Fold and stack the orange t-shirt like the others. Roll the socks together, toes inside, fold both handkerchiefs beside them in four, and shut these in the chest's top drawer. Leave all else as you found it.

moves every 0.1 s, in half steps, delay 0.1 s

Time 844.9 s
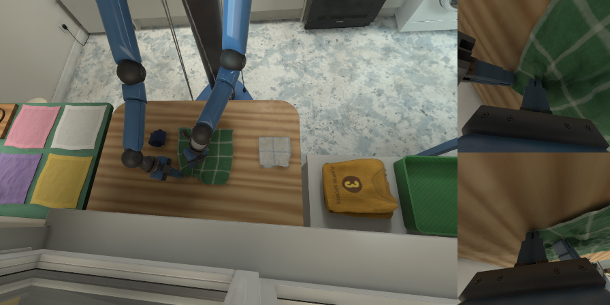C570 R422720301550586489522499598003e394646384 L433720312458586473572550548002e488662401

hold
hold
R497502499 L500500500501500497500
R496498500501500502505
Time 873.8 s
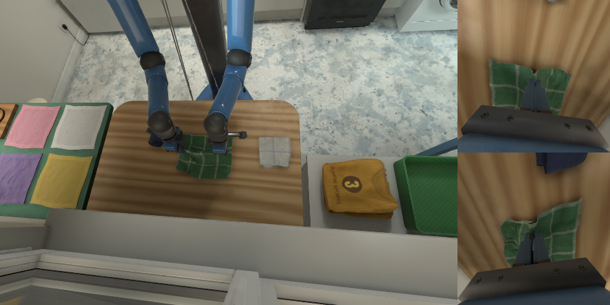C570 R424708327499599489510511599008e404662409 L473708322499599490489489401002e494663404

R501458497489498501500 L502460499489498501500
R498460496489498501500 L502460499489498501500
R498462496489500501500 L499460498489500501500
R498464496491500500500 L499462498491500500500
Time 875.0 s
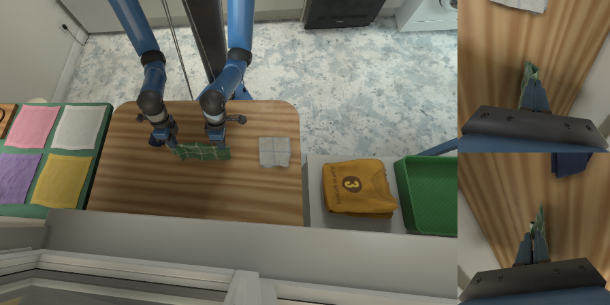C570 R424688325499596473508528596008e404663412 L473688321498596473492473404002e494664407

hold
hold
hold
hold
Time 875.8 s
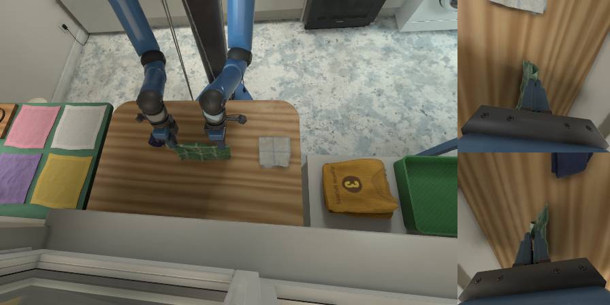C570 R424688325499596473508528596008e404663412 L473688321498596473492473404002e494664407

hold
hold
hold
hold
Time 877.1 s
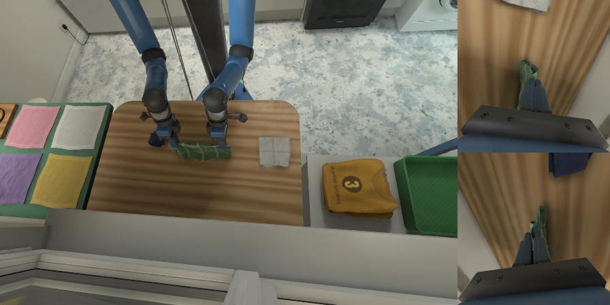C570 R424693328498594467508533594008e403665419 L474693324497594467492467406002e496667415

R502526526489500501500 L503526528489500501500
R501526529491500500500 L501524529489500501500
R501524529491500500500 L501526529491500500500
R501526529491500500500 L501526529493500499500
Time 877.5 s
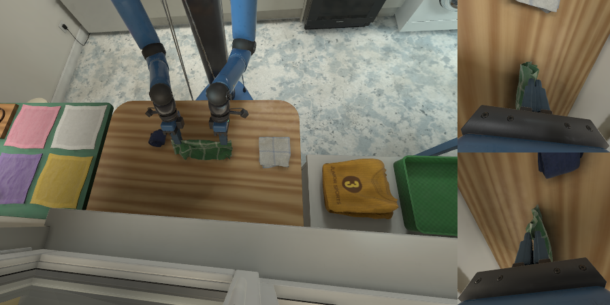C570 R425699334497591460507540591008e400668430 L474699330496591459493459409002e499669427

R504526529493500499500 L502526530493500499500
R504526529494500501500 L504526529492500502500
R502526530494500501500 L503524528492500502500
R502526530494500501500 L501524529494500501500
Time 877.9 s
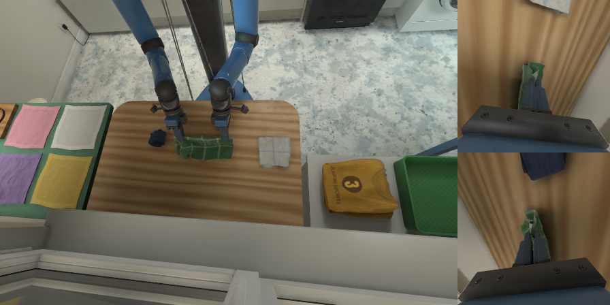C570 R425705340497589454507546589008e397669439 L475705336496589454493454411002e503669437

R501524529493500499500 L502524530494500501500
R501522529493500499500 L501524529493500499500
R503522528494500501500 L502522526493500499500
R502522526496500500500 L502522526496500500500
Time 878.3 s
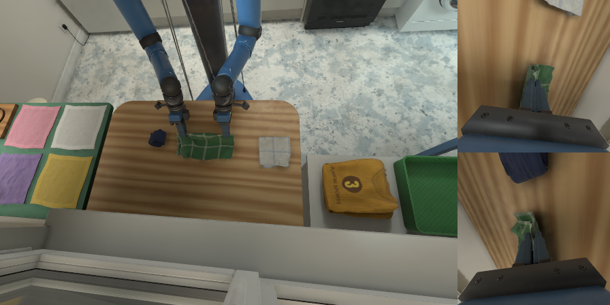C570 R426710347497586450507550586008e393669447 L475710343496586450493450414002e506669446

R501520524496500500500 L502520526496500502500
R503518523 L501518524496500502500
R501516524496500502500 L503516523496500500500
R500516522496500500500 L502516521
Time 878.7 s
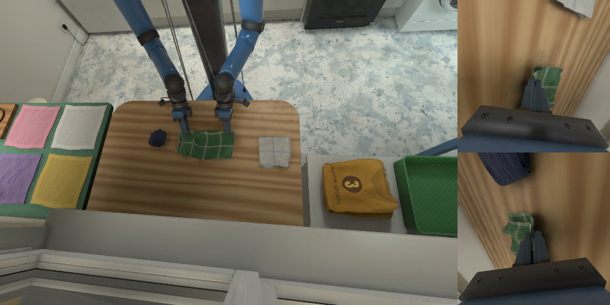C570 R426715352496585447507553584008e390669453 L476715348495585447493447416002e510667453

R501514520 L501514520496500500500
R501512515497500499500 L502512517
R502510513 L502510513
R502506508 L500506509
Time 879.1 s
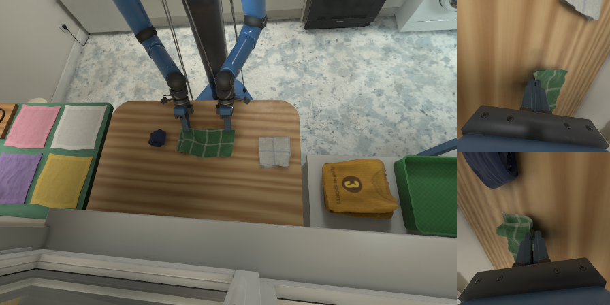C570 R426718356496583445507555583008e387668457 L476718353496583445493444417002e512666457

R500504504 L500504504
hold
hold
hold
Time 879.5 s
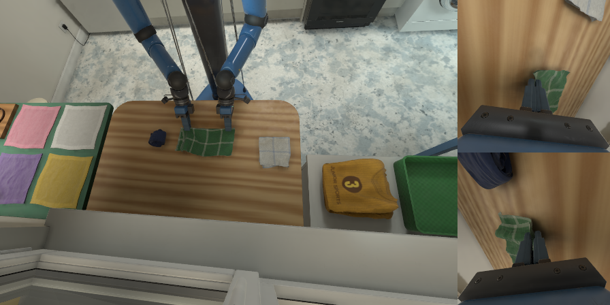C570 R427719358496583445507556583008e386668458 L476719354496583445493445417002e513666458

R500498500500500500508 L500498500500500500514
hold
hold
L500500500
hold
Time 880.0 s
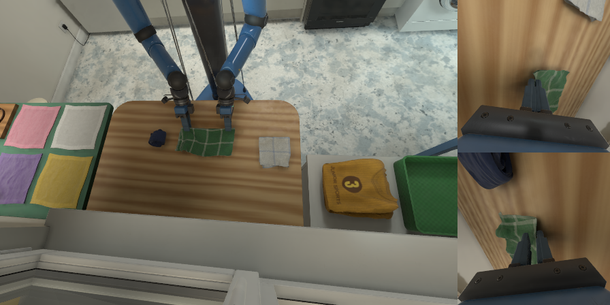C570 R427719358496583445507556583016e386668458 L476719354496583445493445417009e513666458

hold
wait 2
R499498503 L500496504
R499494507500500500503 L499494507
R501490511503500501500 L500490509502500499500
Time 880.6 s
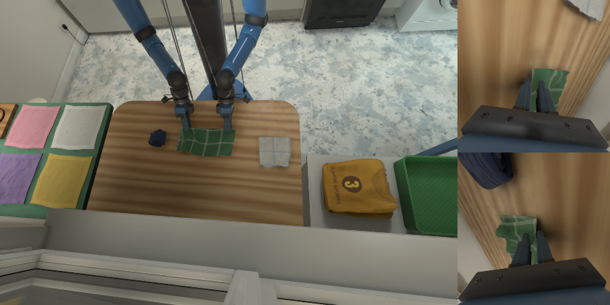C570 R427719358496583445507556583016e386668458 L476719354496583445493445417016e513666459

R502486513504500500504 L501488511503500501503
R501484511504500500500 L499486512504500500500
R500484509506500499500 L498484510506498499505
R499484503511502499500 L496482506512488501500
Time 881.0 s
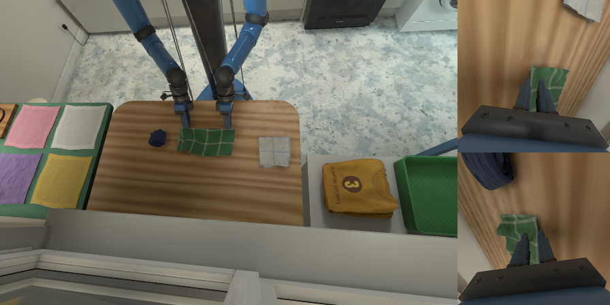C570 R427716360496585447507553585020e385668458 L476716357496585447493447416016e514665459

R496484497517506498500 L496484500514478502503
R495482491521506498500 L494486492517476502500
R494482488521506498497 L493486490519474502503
R493484486521506498500 L493486490519474502500
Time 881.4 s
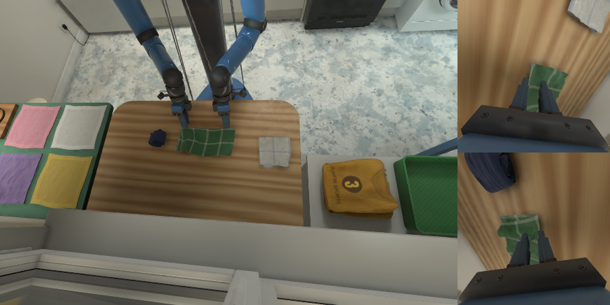C570 R426712359496591459511541590020e389669454 L475713356502590457507457410027e512667453

R494486485520506499500 L491486491519476502503
R496488484519506497500 L490488489520474503500
R495490482519506497496 L489492488518474504500
R494496480517506498500 L490494485516476505500
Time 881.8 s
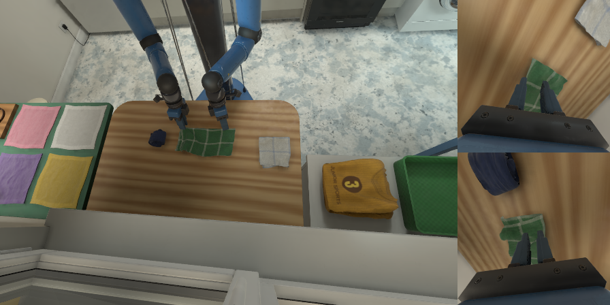C570 R425709356497596473516527595013e394669445 L473710354508595471526470408030e506669442

R497498477517506498500 L490496485515476508505
R497498477516506496500 L490496485516474510500
R496498475516504496497 L489498483516474510503
R497500477516504496500 L489498483516476510500
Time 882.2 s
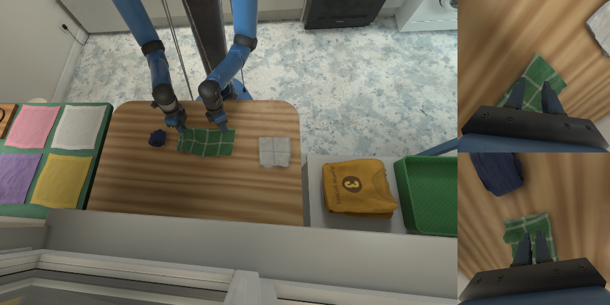C570 R424709351498599486521515597010e398669434 L471709351506599484545483412038e500669432

R497500477514506497500 L490498485515476508500
R496500479513506498500 L488498486514478506500
R496498484513504498500 L492498488513480507500
R498498487509502500500 L494498492509486504500
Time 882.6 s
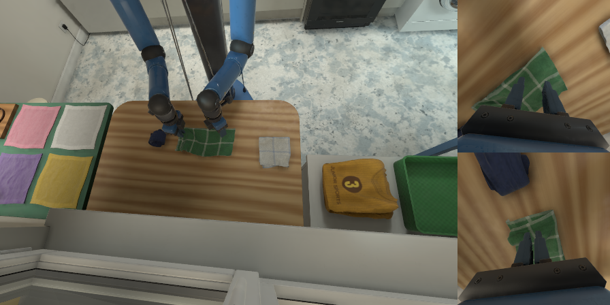C570 R423709346500600496524503597010e401667424 L468709347502600497560496420038e497668422

R499498489504502500500 L495498494506492504503
R500498496502500499500
hold
hold
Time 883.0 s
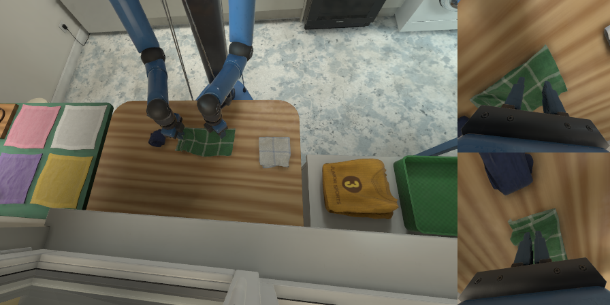C570 R423709344500600500525500597010e401666420 L467709346500600501565501424039e496667418

hold
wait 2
R499500498499500498500 L497500499500498500500
R499500498500500496500 L495502498500494500500
R497500499499500494500 L490502498500486500500
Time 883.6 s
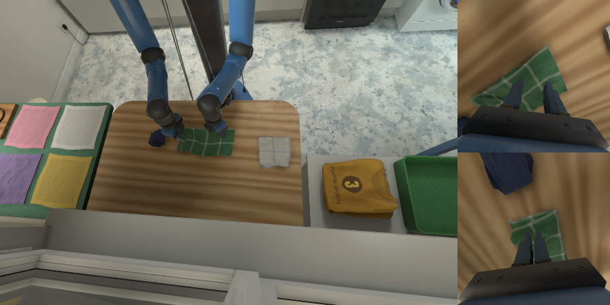C570 R423709344501600500525500597010e401666420 L467709346500600501565500424041e496667418

R498502496497498490503 L485504497500480500500
R498502496497498486500 L480504497500476500500
R497500495497498486506 L478504496500472500500
R497500495496498484500 L478506496500470500500
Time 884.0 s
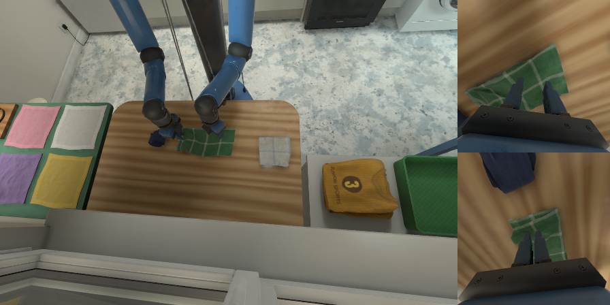C570 R422709344508600498524500597010e400666421 L464710345500600501575500434041e495667417

R497502495496498484509 L478506496500472500503
R497502495496496484500 L478506496500472500500
R497500495496496484503 L477506494498470501500
R497500495496498484500 L477506494500470500500
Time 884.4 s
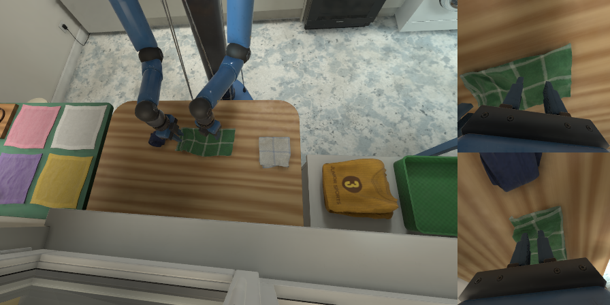C570 R422709342520598496522499598019e398667422 L459711344500600501588500452044e493667415

R497502495497498486503 L478506496500472500500
R502506495497498486500 L477514494500472500500
R508510494497496486503 L474520493500472500500
R510514493497496486500 L474522493500474500500
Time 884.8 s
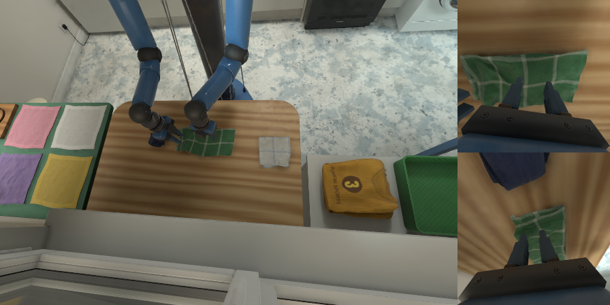C570 R422710341532595494520500598025e396667423 L454713343500600500596500473044e491666413

R512514492497496486500 L477524494500476500500
R507514496498496492500 L485522497500484500500
R504512498 L493518499
R503510501 L497516499
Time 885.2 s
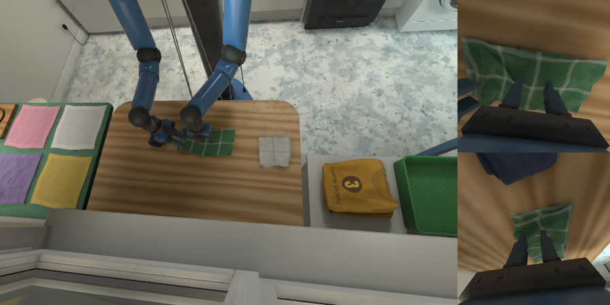C570 R424713340540591494517500599028e396667423 L449719342501600501599500490044e488665411

R503510501 L500516500
R503512501 L500512500
R500514500 L500508500
R500516500
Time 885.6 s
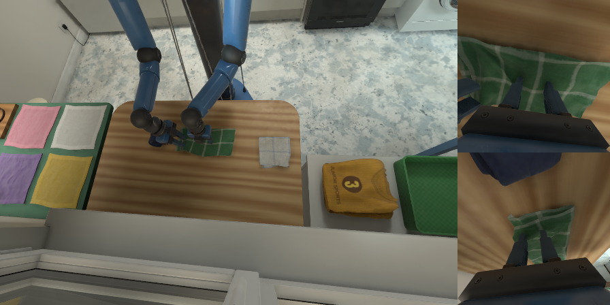C570 R424716340540591493517500599028e396667423 L449722342500600501599500490044e488665411

R500516500
R500518500 L503504501500500500500
R498516501
R493510499
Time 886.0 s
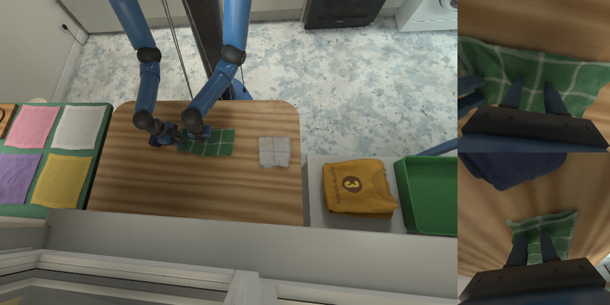C570 R424719340540591494517500599028e396667423 L449722342500600500599500490044e488665411

R488504499 L501504502
R486502498
R486502498
R487502500
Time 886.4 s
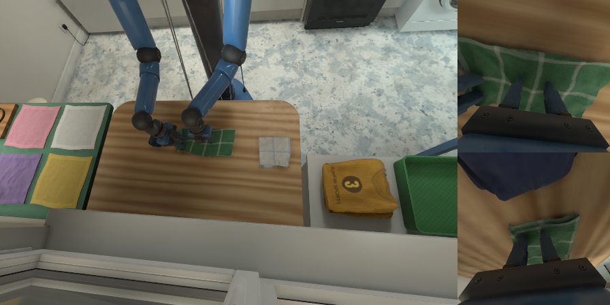C570 R422720340540591493517500599028e395667423 L449722342500600500600500490044e488665411

R487502502
R491502500
R495502498
R497502499
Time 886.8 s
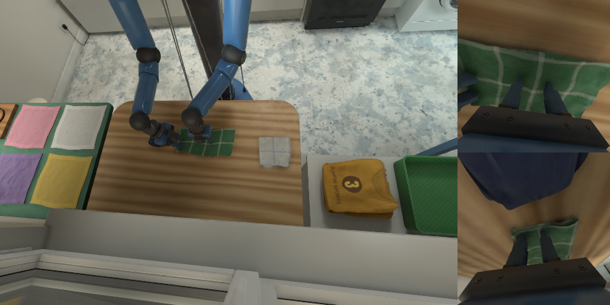C570 R420720340540591493517500599028e395667423 L449722342500600500599500490044e488665411

R498502501500500500500
hold
hold
R497498499
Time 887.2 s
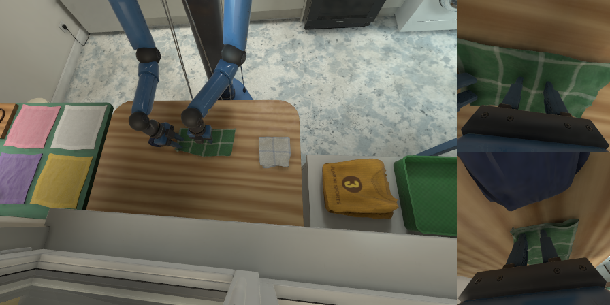C570 R420720339541591493516500599028e395667423 L449722342500600500599500490044e488665411

R496494500
R496488500
R496484500
R494480501
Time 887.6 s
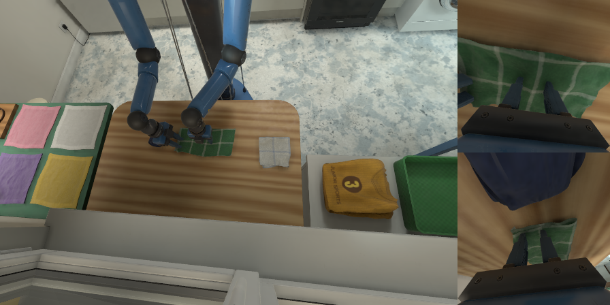C570 R419719340540591493517500599028e395667423 L449722342500600500599500490044e488665411

R489478501500504500505
R483476502501514502500
R478478500502522504509
R473478500502526504500
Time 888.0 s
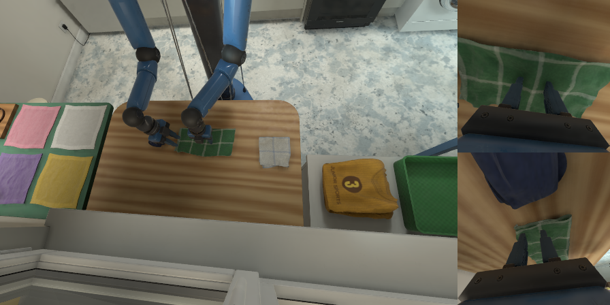C570 R416714340539592491523500597031e394667425 L449722342500600500599500490044e488665411

R471478501502528504504
R470480502502528504500
R470480502502528504505
R471480501502528504500
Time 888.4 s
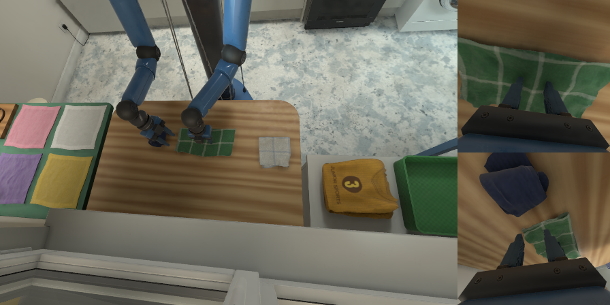C570 R409709340534593484543499590046e394668428 L449722342500600500599500490044e488665411

R474480502502526504503
R477484503501522502500
R480486501501518502500
R485490501501514502500
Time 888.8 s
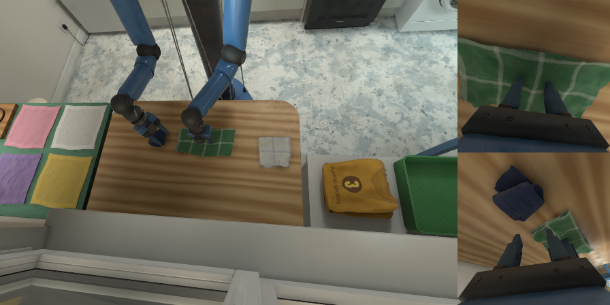C570 R404705341529593479559500580049e394668431 L449722342500600500599500490044e488665411

R489492501501508502500
hold
hold
hold
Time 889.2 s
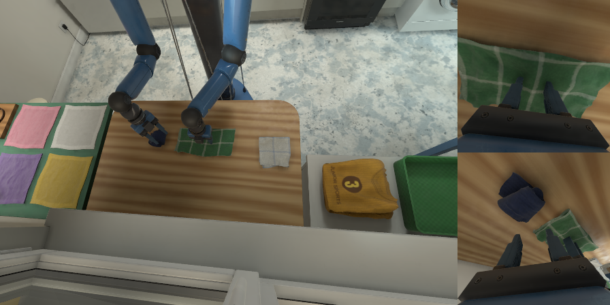C570 R402704341527594478563500577049e393668431 L449722342500600500600500490044e488665411

L501504502500500500493
hold
hold
L501504502500500500504
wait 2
L500504500502500499493
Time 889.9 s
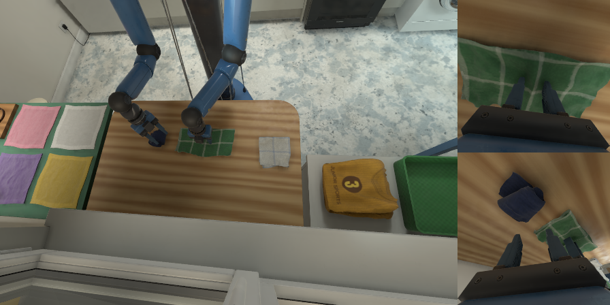C570 R402704341527594478563500577049e393668431 L449722342500600500600500490037e489665411

hold
L501504502500500500492
hold
hold
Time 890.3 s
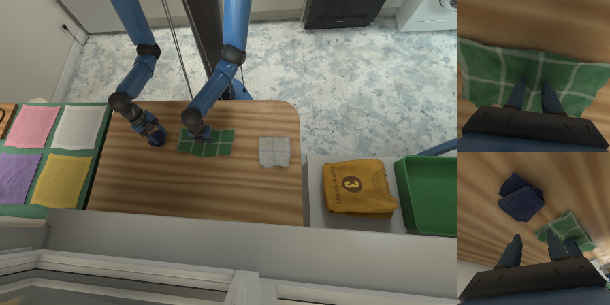C570 R402704341527594478563500577049e393668431 L449722342500600500600500490030e488665411

hold
L500504500500500500497
hold
L501504502500500500495
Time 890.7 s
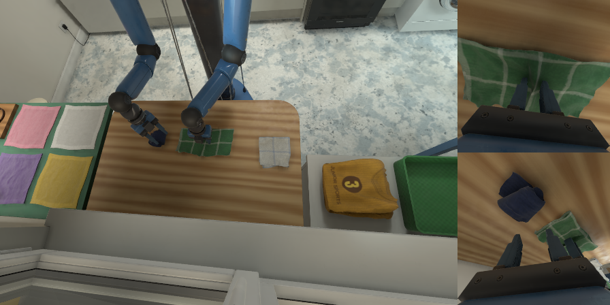C570 R402704341527594478563500577049e393668431 L449722342500600500600500490027e488665411

hold
hold
L501504502502500499493
hold
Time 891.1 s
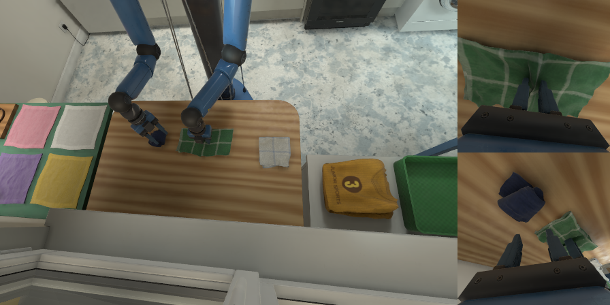C570 R402704341527594478563500577049e393668431 L449722342500600500600500490017e488665411

L502504499500500500497
hold
L501504502
L501504502500500500496
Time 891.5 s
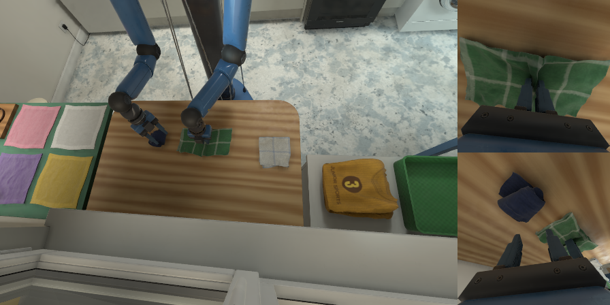C570 R402704341527594478563500577049e393668431 L449722342500600500600500490013e488665411

hold
L501504502501502502495
L501504502500502500495
L501504502500500500500
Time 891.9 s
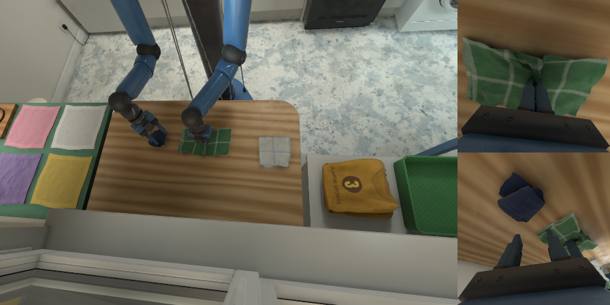C570 R402704341527594478563500577049e393668431 L449722342500600500599500490007e488665411

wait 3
L500500500
L500498500
L502492499500502500500
L502486499497502499500
